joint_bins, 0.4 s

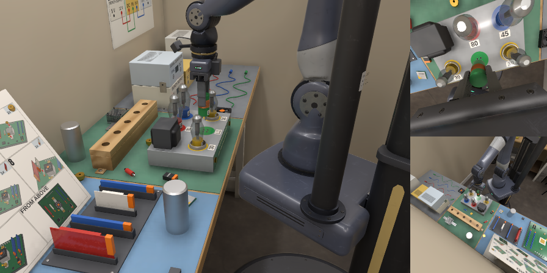R joints -18 10 112 1 57 -15, 350 98 152, 1 1 -100, 55 -84 -1, 31. Torso joints 461. Base. Camera -297 705 517, 64 -60 -48, -69 -72 -2

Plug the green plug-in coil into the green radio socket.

129 134 135 128 115 127 0 128 128 128 128
